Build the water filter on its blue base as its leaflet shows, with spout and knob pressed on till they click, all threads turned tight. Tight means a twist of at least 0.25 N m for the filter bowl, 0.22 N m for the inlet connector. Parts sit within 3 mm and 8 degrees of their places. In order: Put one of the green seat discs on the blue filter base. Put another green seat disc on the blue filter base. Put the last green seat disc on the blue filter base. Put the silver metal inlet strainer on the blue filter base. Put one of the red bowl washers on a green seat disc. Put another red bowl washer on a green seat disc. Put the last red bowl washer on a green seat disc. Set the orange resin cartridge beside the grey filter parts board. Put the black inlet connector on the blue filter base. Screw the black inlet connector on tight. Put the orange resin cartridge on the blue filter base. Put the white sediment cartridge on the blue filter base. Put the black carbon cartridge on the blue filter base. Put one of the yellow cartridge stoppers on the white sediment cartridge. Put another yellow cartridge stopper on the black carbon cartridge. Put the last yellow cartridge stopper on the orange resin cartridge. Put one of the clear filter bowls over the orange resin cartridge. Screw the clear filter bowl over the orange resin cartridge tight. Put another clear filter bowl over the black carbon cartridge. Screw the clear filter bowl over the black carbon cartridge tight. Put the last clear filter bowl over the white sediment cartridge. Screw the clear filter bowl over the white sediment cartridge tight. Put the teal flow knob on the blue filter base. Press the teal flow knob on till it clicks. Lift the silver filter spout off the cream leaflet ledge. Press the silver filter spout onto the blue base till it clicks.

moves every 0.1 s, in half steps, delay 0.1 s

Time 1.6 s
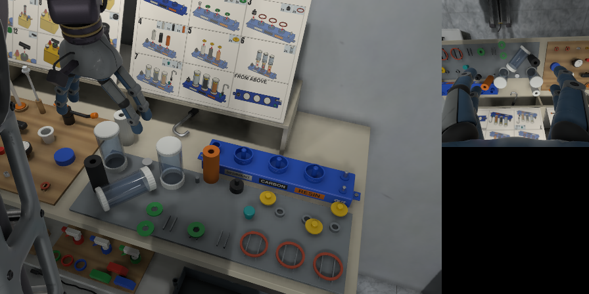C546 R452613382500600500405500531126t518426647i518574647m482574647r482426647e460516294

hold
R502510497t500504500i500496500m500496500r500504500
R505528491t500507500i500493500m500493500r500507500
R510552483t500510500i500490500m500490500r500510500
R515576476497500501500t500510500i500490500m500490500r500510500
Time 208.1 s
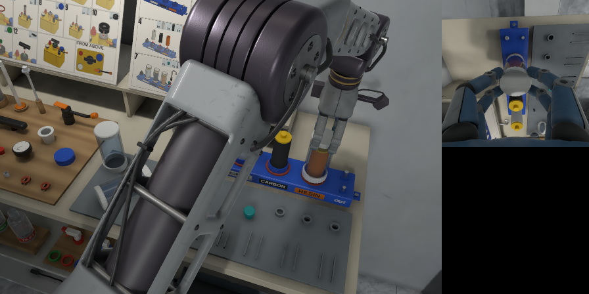C546 R562645399499600500468500405037t519473646i518527646m482528646r482472646e510548328

Rt500499500i500500501m500500501r500499500
R500498500500496500500i500501500m500501500
R500500500
R500500500500494500500t500499500i500500499m500500499r500500499
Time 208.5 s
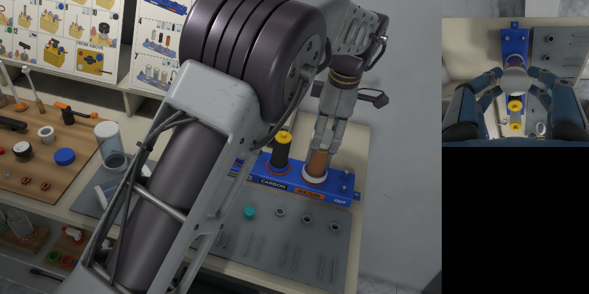C546 R562644399499600500471500404042t519471646i518529647m482530647r482469647e510548329

R500500500500474500500t500497500i500502500m500502500r500498500
R500500500502450501500t500493500i500507500m500506500r500494500
R500500500502420501500t499493500m500506500r500494500
R501500498500398500500t499496500m500504500r500497500
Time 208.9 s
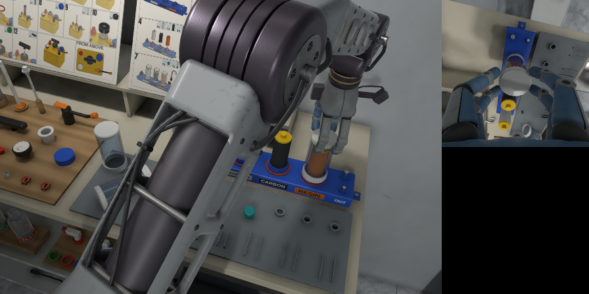C546 R562644399499600500498500400050t519466646i518533647m482534647r482466646e510548329

R500500500500388500500i500502500m500501500
R500500500502386501500
R500500500502386501500
R500500500503386499500
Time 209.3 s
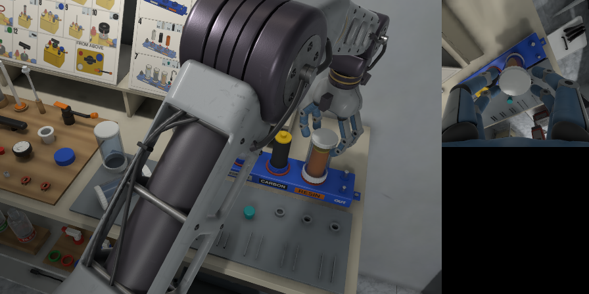C546 R562644399499600499580500440056t518464646i518536647m482536646r482464646e510548329

R500500500503386499500
R500500500502386501500
R500500500500386500500
R500500500500386500500
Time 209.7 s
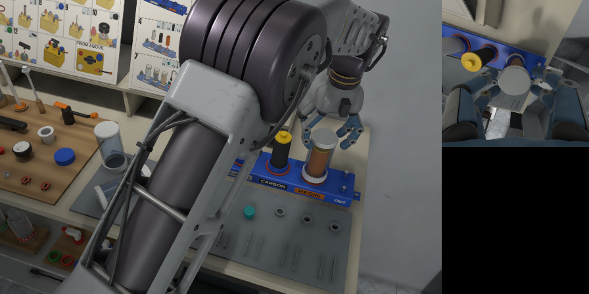C546 R562645399500600500597500523056t518464646i518536647m482536646r482464646e510548328

R498500499502386501500
R500500500502386501500
R500500500500386500500
R500500500500386500500
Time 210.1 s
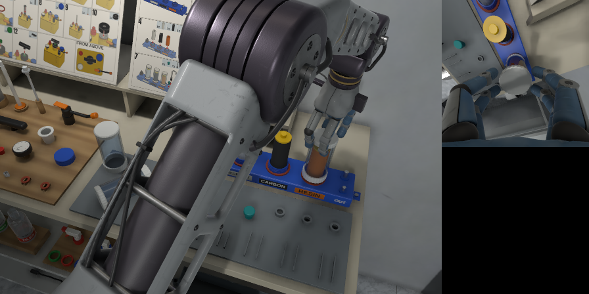C546 R562644399499600500555500583056t518464646i518536647m482536646r482464646e510548328

R500500500502386501500
R500500500502386501500
R500500500502386501500
R500500500500386500500
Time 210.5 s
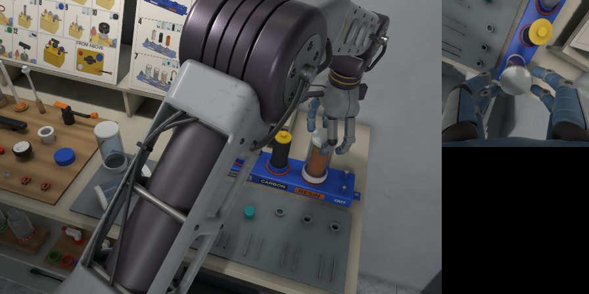C546 R561644399499600500462500592056t518464646i518536647m482536646r482464646e510548328

R500500500501386498500
R500500500502386501500
R500500500502386501500
R500502500502386501500
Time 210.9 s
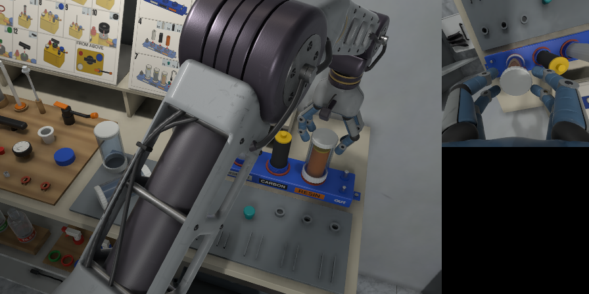C546 R562645399499600500405499531056t518464646i518536647m482536646r482464646e510548328

R500500500501386498500
R500500500501390498500
R500498500500410500500
R500500500500436500500
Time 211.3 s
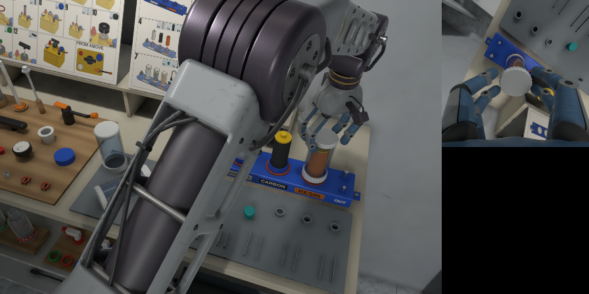C546 R562644399500600500411499454056t518464646i518536647m482536646r482464646e510548329

R500500500502466501500
R500500500502488501500
R500500500500498500500
R500500500
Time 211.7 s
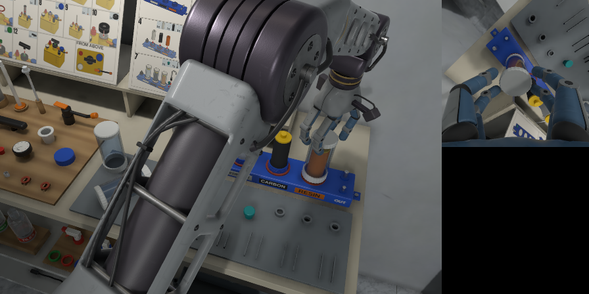C546 R562645399499600500420499440056t518464646i518536647m482536646r482464646e510548328

Rt500501500i500498500m500498500r500502500
R500500500500502500500t500505500i500495500m500495500r500505500
R500500500
R500500500500504500500t500505500i500495500m500495500r500505500
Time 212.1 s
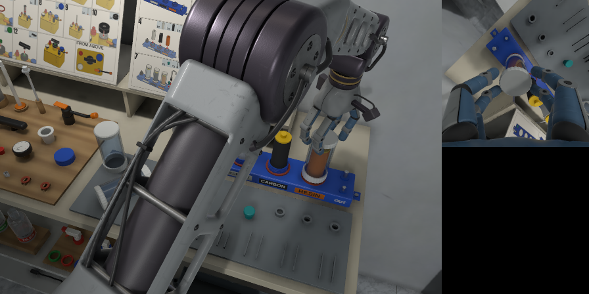C546 R562644399499600500419499441049t518468646i518532647m482532647r482467646e510548328

R500500500500510500500t500504500i500495500m500495500r500505500
R500500500500528500500t500504500i500495500m500495500r500505500
R500500500500552500500t500504500i500499500m500501500r500499500
R500500500498580499500i500494499m500493499r500506499
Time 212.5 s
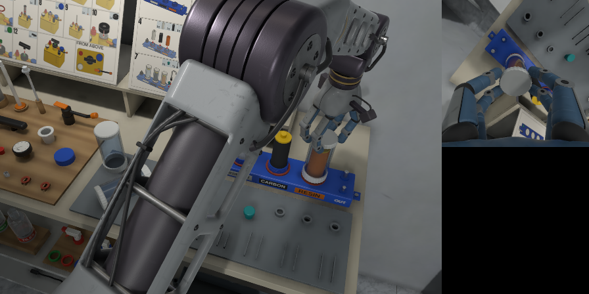C546 R562644399499600500408499460042t518471647i518529647m482531647r482470647e510548328

R500500500497602501500t500510497i500483495m500482495r500517495
R500500500500612500500t500517495i500473491m500472491r500526492
R502500501500614500500t500518494i500473490m500472490r500527491
R502500501498614499500
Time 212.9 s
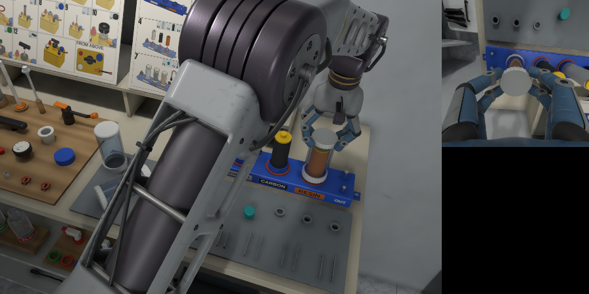C546 R561645399499600500408499539038t518473646i518527646m482529646r482472646e510548328

R502500501498614499500
R502500501500614500500
R503500499500614500500
R503500499497614501500
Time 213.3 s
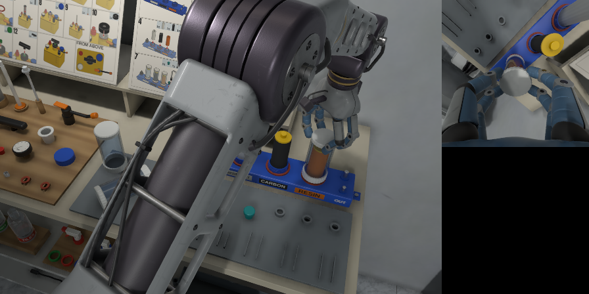C546 R561645399499600500470500595038t519473646i518527646m482529646r482472646e509548328

R503500499497614501500
R503500499498614499500
R504500498498614499500
R504500498498614499500
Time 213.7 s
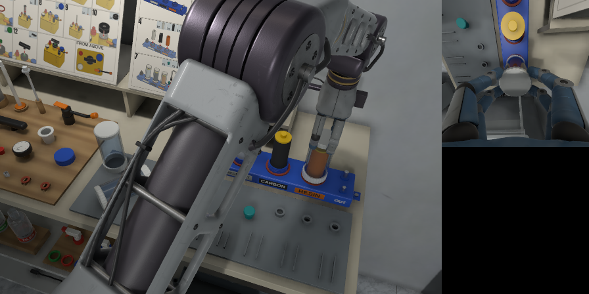C546 R561645399500600500544500590037t519473646i518527646m482529646r482472646e509548329

R504500498497616501500
R504500498499616502500
R502500497500614500500
R503500495498614499500
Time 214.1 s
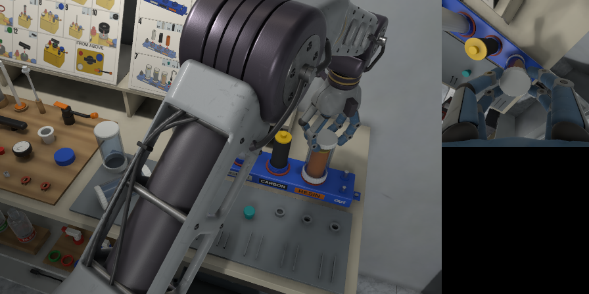C546 R561645400499600500597501524037t519473646i518527646m482528646r482471646e510548329

R502500497497614501500
R500500496497614501500
R500500496497614501500
R500500496499614502500
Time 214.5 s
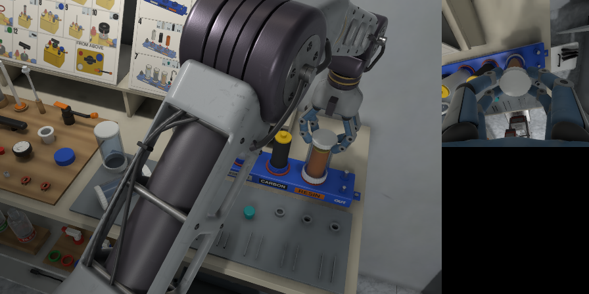C546 R562645399500600500581500442037t519473646i518527646m482528646r482471646e510548329

R500500496500614500500
R499500497498614499500i501476492
R499498497497610501500
R499498497499590502500
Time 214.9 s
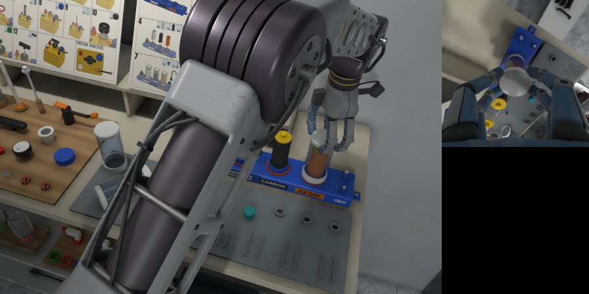C546 R562645399500600500509500400037t519473646i518526646m482528646r482471646e510548329

R499500497500564500500
R498498499498534499500
R500498500497512501500
hold
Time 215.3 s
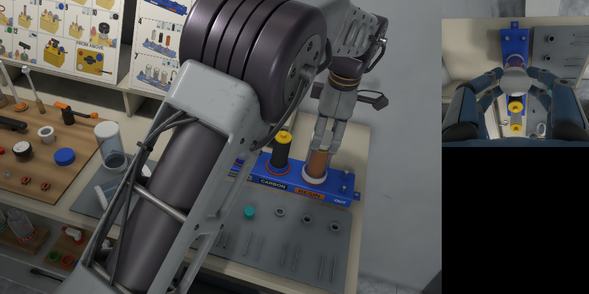C546 R562645399500600500469500405037t519473646i518526646m482528646r482471646e510548329

hold
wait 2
R498498499500500500500
hold
Ri501476492m501474492r501527491
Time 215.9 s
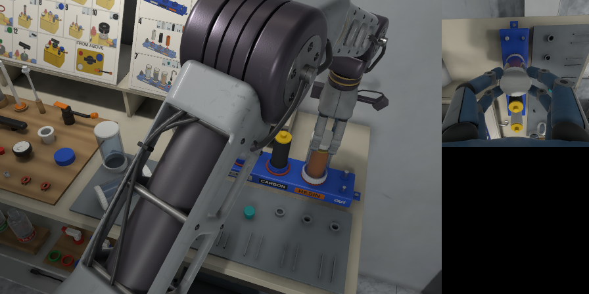C546 R562645399499600500469500405037t519473646i518526646m482528646r482471646e510548329

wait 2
R498498499500498500500t500509498i501487497m501486497r501514497
Rt500499500i500499500m500499500r500501500
R498498499500498500500i500501500m500501500r500499500
R500498500500496500500
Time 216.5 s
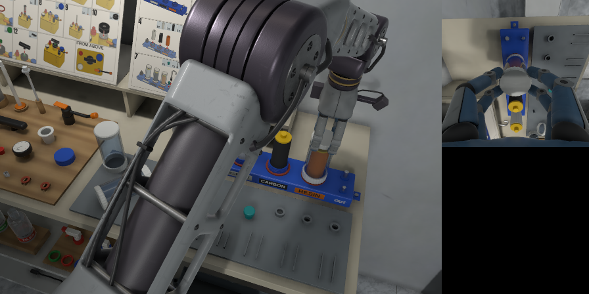C546 R562645399500600500469500405040t519471646i518528646m482529647r482469647e510548328

Rt500500499m500501500
R500498500500494500500i500501500r500500499
R500498500500474500500t500495500i500505500m500505500r500496500
R500500500500448500500t500493501i500507500m500507500r500494500
